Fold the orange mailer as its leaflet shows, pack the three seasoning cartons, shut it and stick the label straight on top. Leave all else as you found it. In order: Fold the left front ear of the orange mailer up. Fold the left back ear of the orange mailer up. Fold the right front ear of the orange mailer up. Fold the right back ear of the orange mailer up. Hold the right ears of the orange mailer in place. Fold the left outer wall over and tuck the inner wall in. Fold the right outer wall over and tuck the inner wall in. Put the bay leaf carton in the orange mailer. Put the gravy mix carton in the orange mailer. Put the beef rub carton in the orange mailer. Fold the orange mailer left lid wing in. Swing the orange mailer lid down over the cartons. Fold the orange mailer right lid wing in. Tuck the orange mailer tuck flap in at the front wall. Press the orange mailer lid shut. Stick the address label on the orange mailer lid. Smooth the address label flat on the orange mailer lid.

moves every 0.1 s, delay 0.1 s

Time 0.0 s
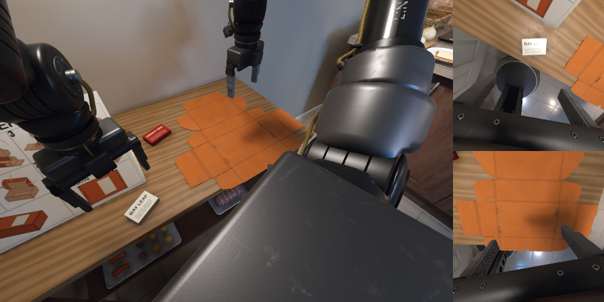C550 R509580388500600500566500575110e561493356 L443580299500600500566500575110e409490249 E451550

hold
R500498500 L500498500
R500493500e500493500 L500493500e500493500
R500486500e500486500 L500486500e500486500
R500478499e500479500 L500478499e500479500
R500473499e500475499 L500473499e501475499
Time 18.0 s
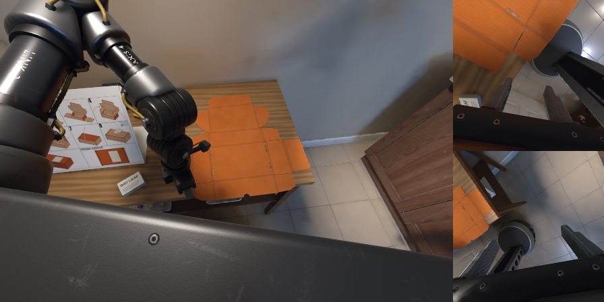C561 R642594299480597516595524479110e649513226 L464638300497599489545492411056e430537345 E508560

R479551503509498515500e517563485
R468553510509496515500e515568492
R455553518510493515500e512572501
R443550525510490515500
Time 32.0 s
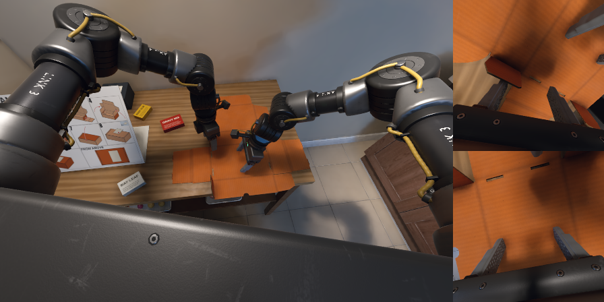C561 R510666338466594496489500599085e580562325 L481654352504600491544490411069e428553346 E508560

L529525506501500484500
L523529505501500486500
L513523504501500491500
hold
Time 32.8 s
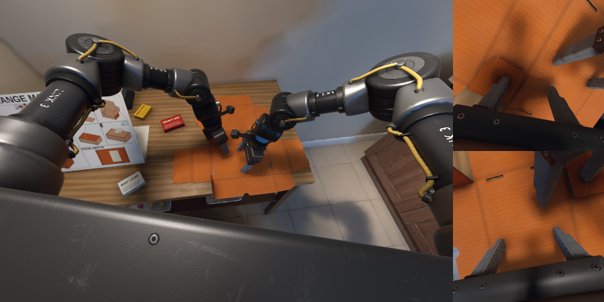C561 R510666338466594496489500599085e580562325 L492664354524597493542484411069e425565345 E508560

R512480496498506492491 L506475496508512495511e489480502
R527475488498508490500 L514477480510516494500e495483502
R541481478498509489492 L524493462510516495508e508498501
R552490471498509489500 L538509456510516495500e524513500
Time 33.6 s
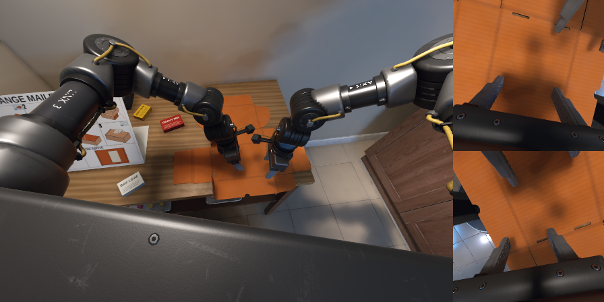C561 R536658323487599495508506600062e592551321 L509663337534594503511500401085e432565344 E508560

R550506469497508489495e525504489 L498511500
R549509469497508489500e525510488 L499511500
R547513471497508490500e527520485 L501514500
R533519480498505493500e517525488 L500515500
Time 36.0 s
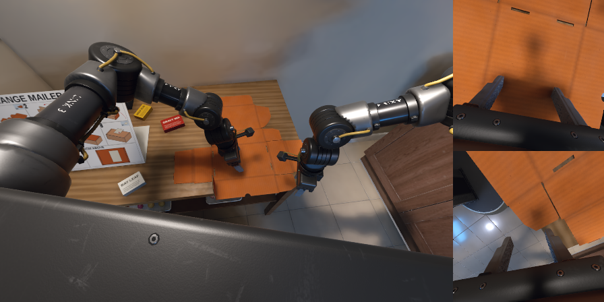C561 R561663308505599491524507597057e608560315 L509666338534594504510500401085e432569344 E508560

R501516502
R493503501
R489499500
R487491500
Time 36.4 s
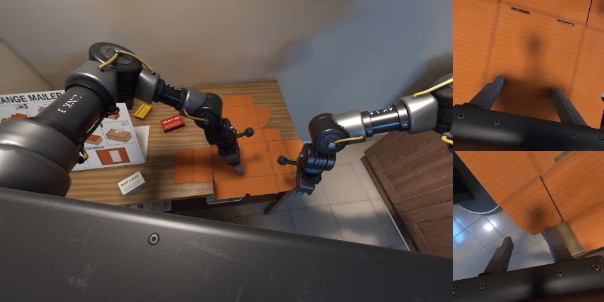C561 R561666309506600492524506597057e607562315 L509666339535594504510500401085e433569344 E508560

R489482501
R486476501
R481476499
R475480499
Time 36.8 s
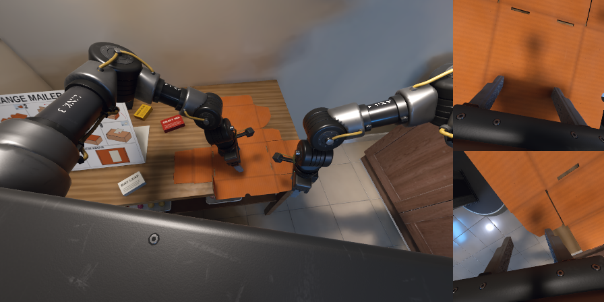C561 R555658308505600492524507597057e602557318 L509666338535594504510500401085e433569344 E508560

R470485499499500501500
R466492499499500505500
R464499498498500509500e488505504
R464508497498500513500e500514499
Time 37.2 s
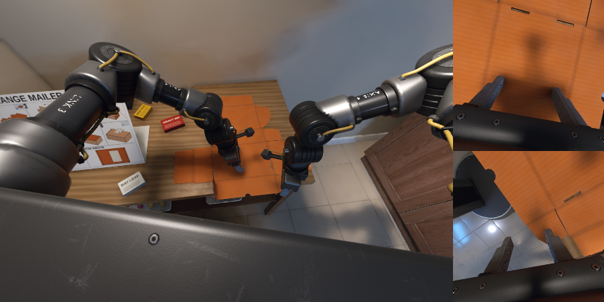C561 R542654306500600491524509597057e595556321 L510666338535594504510500401085e433569344 E508560

R466516498498500515500e507522495
R472525499498500516500
R478529500498500514500
R489523500499500509500
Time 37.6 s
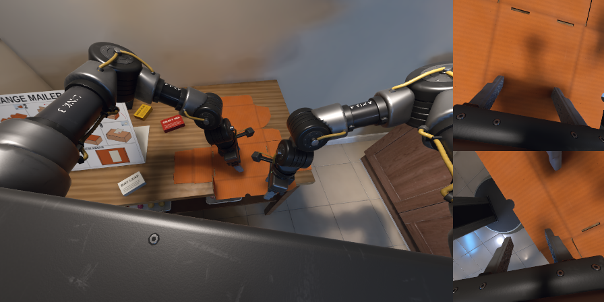C561 R532660305484598488521515597057e596563320 L509666338535594504510500401085e433569344 E508560

hold
R500503502
hold
hold
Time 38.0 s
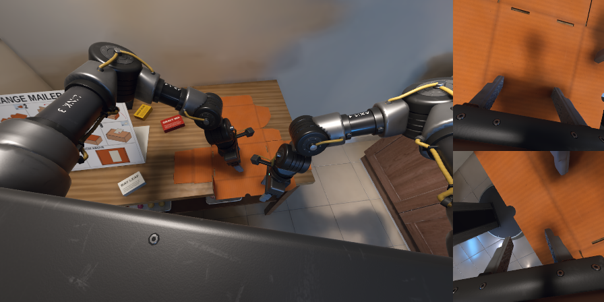C561 R529664305478597488520516597057e599569317 L509666338535594504510500401085e433569344 E508560

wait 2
R501502503
hold
R501502503
hold
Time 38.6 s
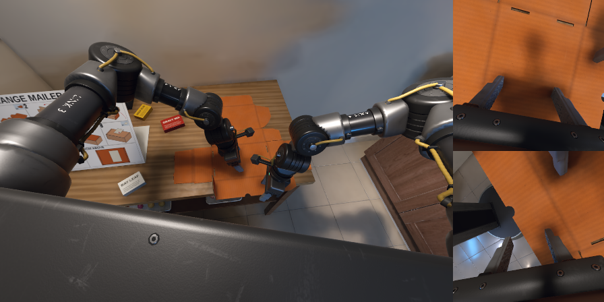C561 R529665305478597488521516597057e599569317 L509666338535594504510500401085e433569344 E508560

hold
R501478502500500498500
R503456502500500495500
R514448504501500492500e497450510
R530459504500500491500e505452503
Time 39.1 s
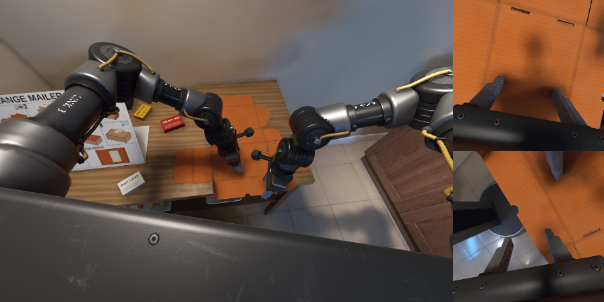C561 R531652305483598489521514597057e598559320 L509666338535594504510500401085e433569344 E508560

R548476506500500491500
R560491507500500492500
R563506507501500492500
R558519507501500491500
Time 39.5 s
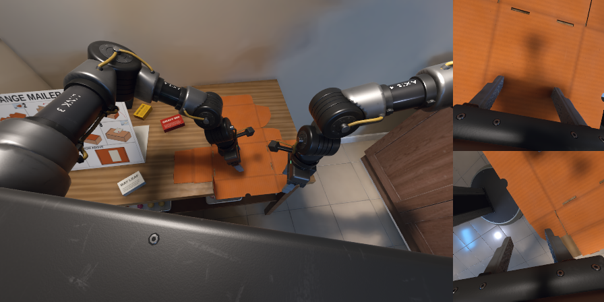C561 R548645307493599490523512597057e605549317 L509666338535594504510500401085e433568344 E508560

R544536506500500491500
R529549505500500492500e500531498
R514549503500500494500e491531503
R504538502e489526503
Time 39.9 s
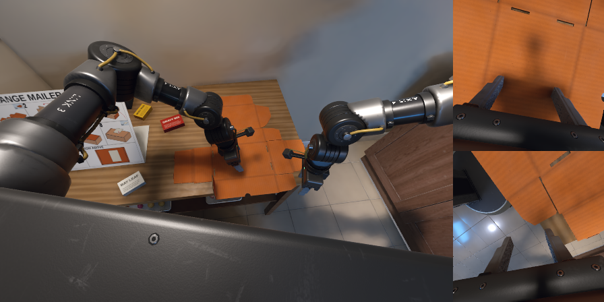C561 R563659308503599490524509597057e612555313 L509666338535594504510500401085e433569344 E508560

R499524502
R498513502
R497505502
R494504501
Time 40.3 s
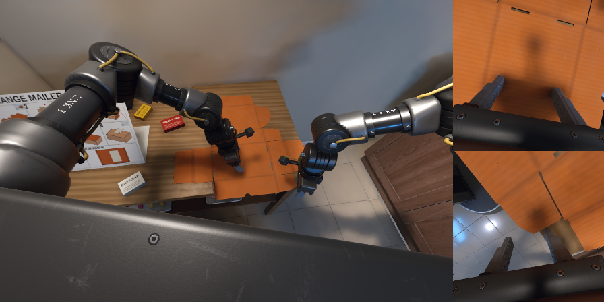C561 R563667309506599491524507597056e609563314 L509666339535594504510500401085e433569344 E508560

R491503501
R489502501
R490499501
R490494501
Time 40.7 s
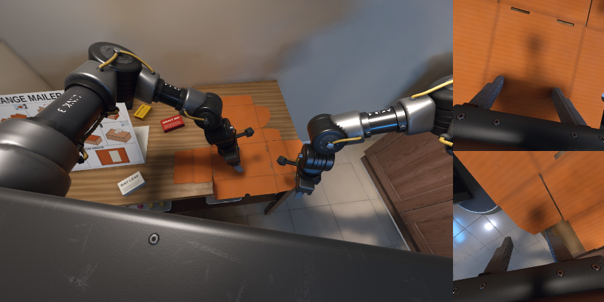C561 R562667308507599492526506596058e606563315 L509666338534594504511500401085e432569344 E508560

R489488501
R488484501
R486482501
R485482501
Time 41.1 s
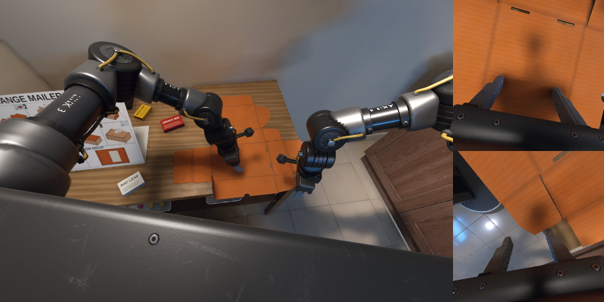C561 R561663308508599491526507596058e606561316 L509666338534594504510500401085e432569344 E508560

R482484501
R483487501
R494496502
R508507503
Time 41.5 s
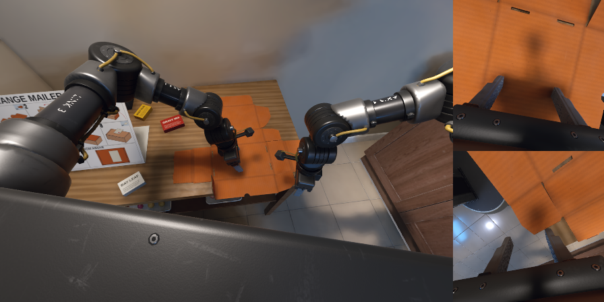C561 R558656308508599491526506596057e604556317 L509666339534594504510500401085e432569344 E508560

R516526504e518516488
R516536504e513522490
R509531503
R501515502
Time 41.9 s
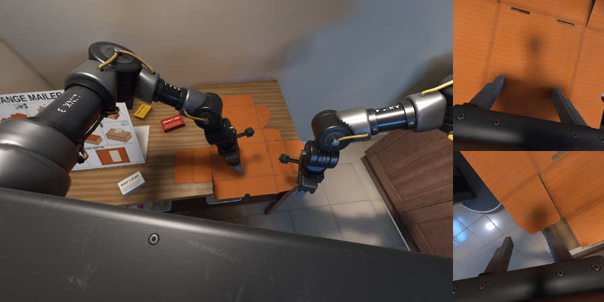C561 R563665308506599491524508597057e609560314 L509666338534594504510500401085e433569344 E508560

R494502501
R489498500
R488490500
R487481501
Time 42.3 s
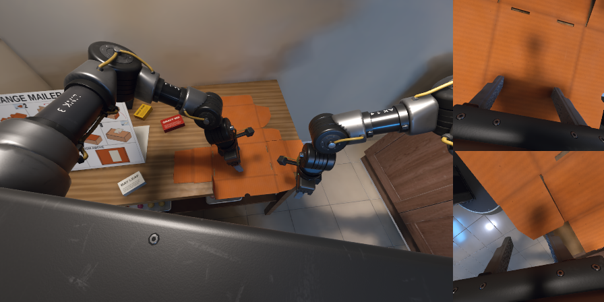C561 R561665308506599491525507597058e607562315 L509666338534594504510500401085e432569344 E508560

R481476500
R475475500
R469480499
R465486499499499502500
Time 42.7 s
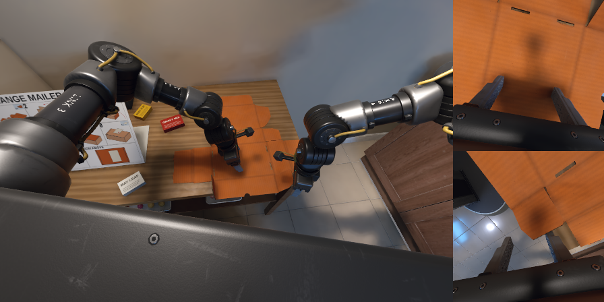C561 R555657308506599491525507597057e604557317 L509666339534594504510500401085e433569345 E508560

R464493498499499505500
R463498498499500509500e488503505
R464508497498500513500e500513499
R465516498498500516500
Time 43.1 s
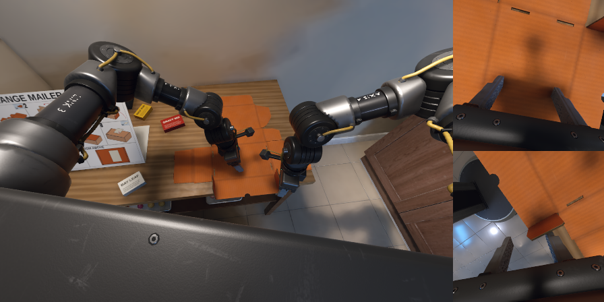C561 R542654306499600491524509597057e596557321 L509666338534594504510500401085e433569344 E508560

R471525499498500516500
R479529500498500514500
R488522501499500509500
R495511501
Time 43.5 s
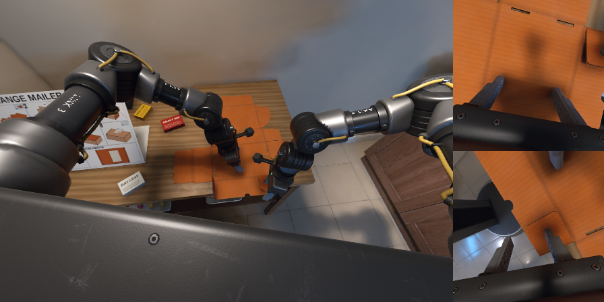C561 R531663305480597488522516596057e599567318 L509666338534594504510500401085e433569344 E508560

hold
hold
R500485505504495498510
R502468508510490494520
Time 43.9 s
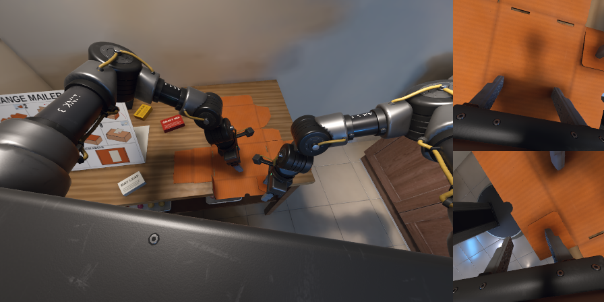C561 R531663305480597490521514597057e600569317 L509666338534594504510500401085e433569344 E508560

R507458512514488491500e476455517
R514461512515488489529e476453516
R525471515515488489500
R533482516514488489503
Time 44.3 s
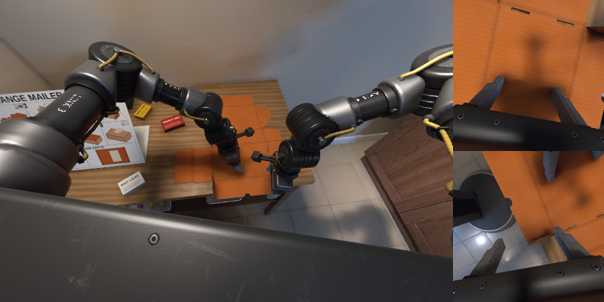C561 R534649309491599505507496600087e594556322 L510666338535594504510500401085e433569344 E508560

R531507515510491492500
R521528513506495495500
R511532514
R503520517501499499500
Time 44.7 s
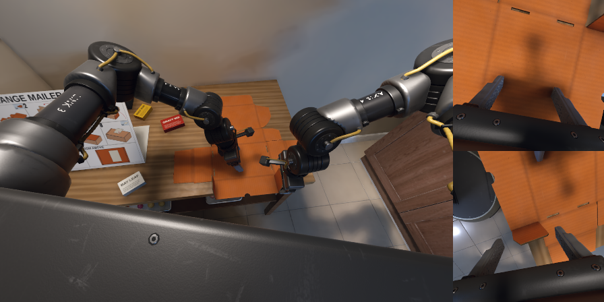C561 R543652313499599517496483598090e594553322 L509666338534594504510500401085e433569344 E508560

R499503518
R498494517
R499487518
R499485522
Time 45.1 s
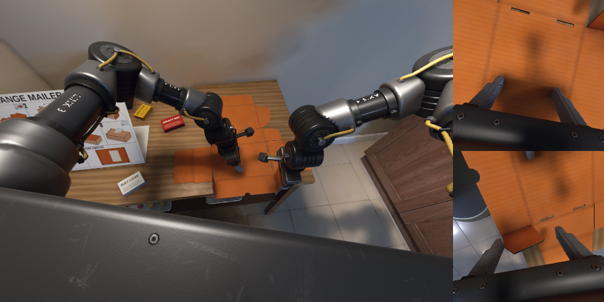C561 R543653319500599517495483598091e595556321 L509666339534594504510500401085e433569344 E508560

R499486527e501482501
R498488532
R497492535
R497497536
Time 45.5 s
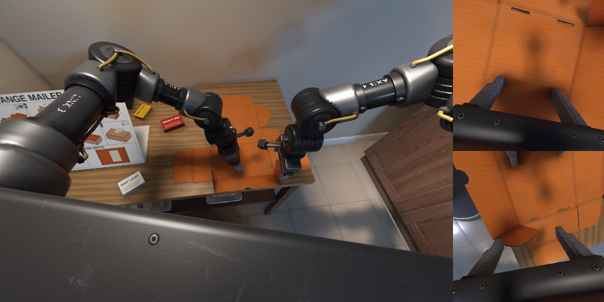C561 R543648327500599516495484599091e596550322 L509666339534594504510500401085e433569345 E508560

R498503534
R498507531
R498511528
R499513523
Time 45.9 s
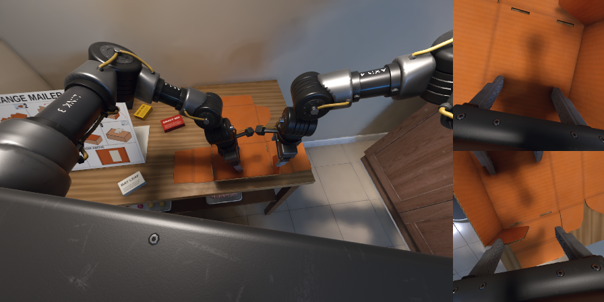C561 R542646338500599516495484599090e595548322 L509666339535594504510500401085e433569345 E508560

R500512516
hold
R501508504
hold
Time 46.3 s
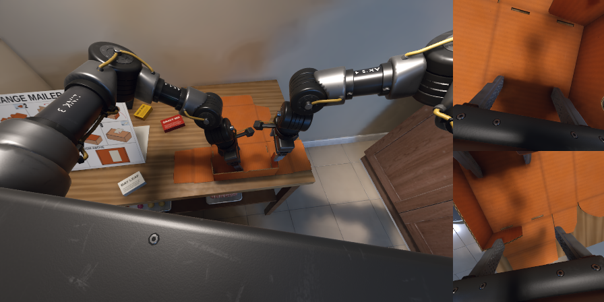C561 R541648342500599516495484599089e593550322 L509666338535594504510500401085e433569344 E508560

hold
hold
R503491508498505500496
R508478516494509499491e497478501
R520483528492511499500
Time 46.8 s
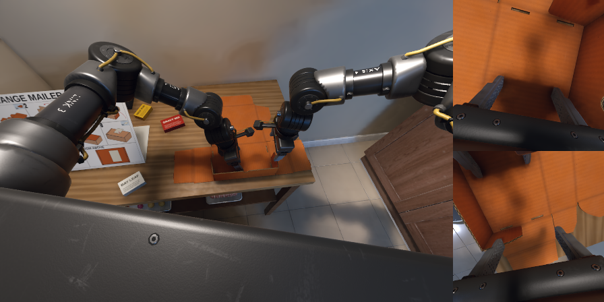C561 R541647343500599515496485599091e593549322 L509666339535594504510500401085e433569344 E508560

R531503531491511499492
R535525530490512499500
R532536528490512498496
R523545524490511498500
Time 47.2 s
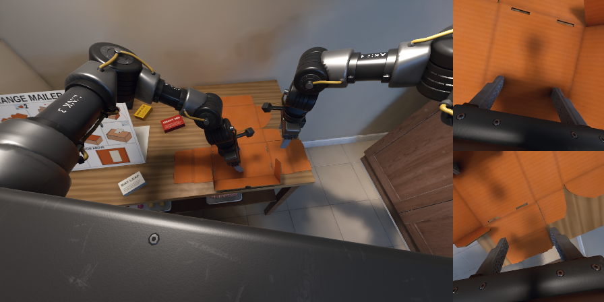C561 R551646353503600503511496599074e593548322 L509667338535594504510500401085e433569344 E508560

R516548520491510498500
R507542512
R502533506498503499500
R499521503
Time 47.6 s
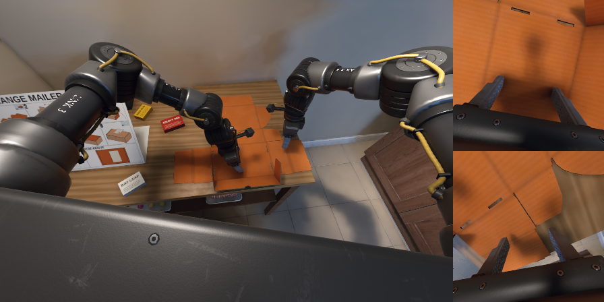C561 R557664359505599491524508597070e583563324 L509667338534594504510500401085e433569344 E508560

R498512502
R497505502
R494503501
R492503501
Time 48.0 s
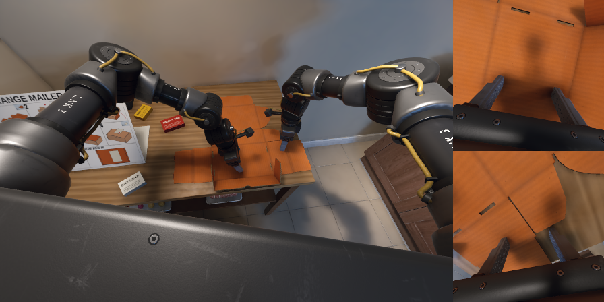C561 R557667360506599491525507597070e581565324 L509667339534594504510500401085e433569344 E508560

R491502501
R491498501
R492494501499499502500
R491488501
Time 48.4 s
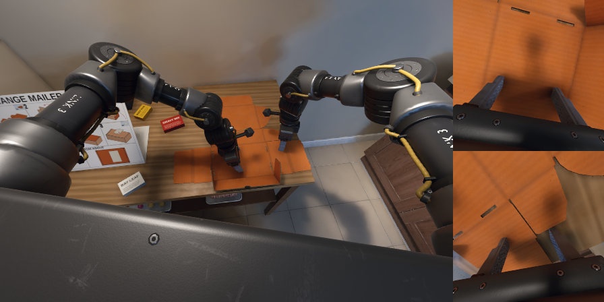C561 R555667360507599491526507596071e580565324 L509667338534594504510500401085e432569344 E508560

R489485501
R487484501e500485502
R485484501
R482485500
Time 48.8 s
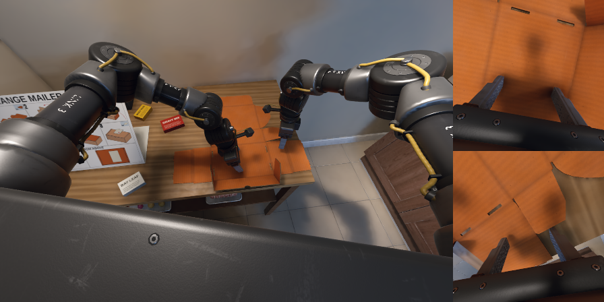C561 R554660360507599491527507596071e580559325 L509666338534594504510500401085e432569344 E508560

R483487500
R495497501
R510509503
R519527503
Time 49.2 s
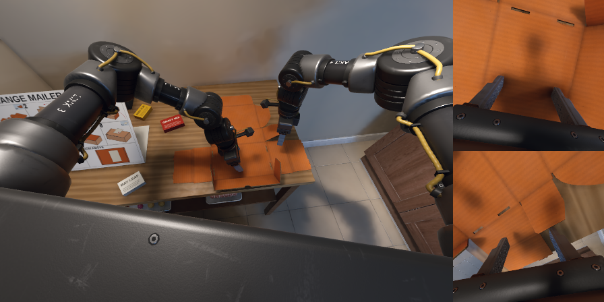C561 R551655360506599492526506596070e580556326 L509666339534594504510500401085e433569345 E508560

R519536504
R509531502
R500516502
R493503501
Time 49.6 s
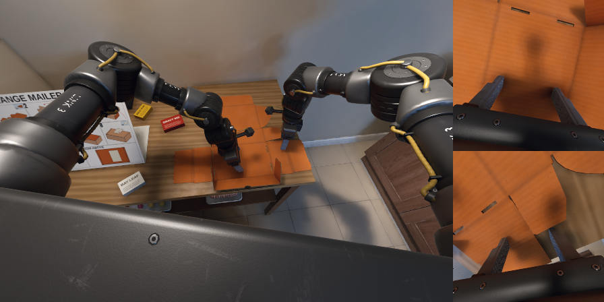C561 R557666360505599491525508597070e581563324 L509666338534594504510500401085e432569344 E508560

R490498500
R490490500
R487482500
R482477500
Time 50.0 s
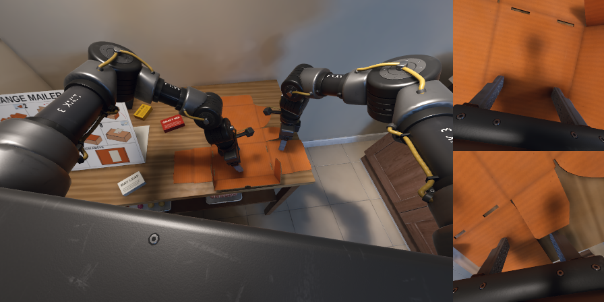C561 R555664360506599491525507596071e581561325 L509666338534594504510500401085e432569344 E508560

R476476499
R471481498e487486504
R466486498499499502500e482489505
R464493498499499505500
